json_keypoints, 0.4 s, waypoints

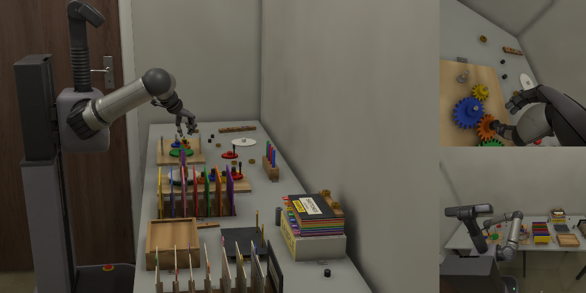R 412 112 78, 0 -1 -100, 86 51 0, 26, tips 13 20 104, 20 59 105, 5 59 105, -8 34 56. Base. Camera 302 -1890 655, 12 95 -30, 99 -12 -1
{"arm": {"points": [411.7, 112.6, 198.1, 391.8, 100.1, 78.1, 431.7, 123.6, 78.0], "thumb": [12.9, 20.2, 104.1], "index": [20.1, 58.9, 105.2], "middle": [5.5, 59.3, 105.0], "ring": [-8.2, 33.7, 55.6]}, "base": [0.0, 0.0, 0.000]}

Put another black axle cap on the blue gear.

{"arm": {"points": [511.3, 217.4, 170.3, 493.3, 199.9, 50.3, 529.1, 234.3, 50.2], "thumb": [13.0, 18.4, 103.9], "index": [19.8, 60.9, 105.3], "middle": [5.5, 60.5, 105.0], "ring": [-8.2, 33.7, 55.8]}, "base": [-0.1, 0.2, 0.000]}
